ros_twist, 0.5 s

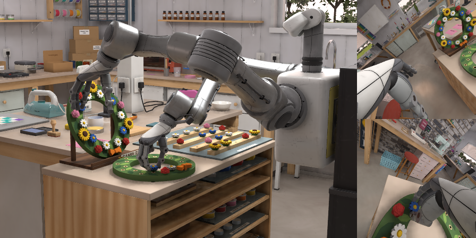R 527 205 907, 0 0 -100, 48 88 0, 23, tips 15 30 133, 26 71 135, 6 69 135, -11 47 60. L 523 498 1152, 0 0 -100, -100 0 0, 104, tips 9 10 133, 25 -112 135, 6 -113 135, -11 -113 131. Base. Camera -546 1704 1421, 53 -82 -19, -84 -54 1

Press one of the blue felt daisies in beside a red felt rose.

right_twist: {linear: {x: -0.001, y: 0.000, z: -0.035}, angular: {x: 0.00, y: 0.00, z: 0.00}}
right_gripper: {position: 0.008}
right_thumb: {thumb_x: 0.008, thumb_y: 0.015, thumb_z: -0.008}
right_index: {index_x: -0.001, index_y: -0.006, index_z: -0.004}
right_middle: {middle_x: 0.001, middle_y: -0.005, middle_z: -0.003}
right_ring: {ring_x: 0.000, ring_y: 0.000, ring_z: 0.000}
left_twist: {linear: {x: -0.001, y: 0.000, z: 0.000}, angular: {x: 0.00, y: 0.00, z: 0.00}}
left_gripper: {position: 0.104}
left_thumb: {thumb_x: 0.000, thumb_y: 0.000, thumb_z: 0.000}
left_index: {index_x: 0.000, index_y: 0.000, index_z: 0.000}
left_middle: {middle_x: 0.000, middle_y: 0.000, middle_z: 0.000}
left_ring: {ring_x: 0.000, ring_y: 0.000, ring_z: 0.000}
cmd_vel: {linear: {x: 0.000, y: 0.000}, angular: {z: 0.000}}
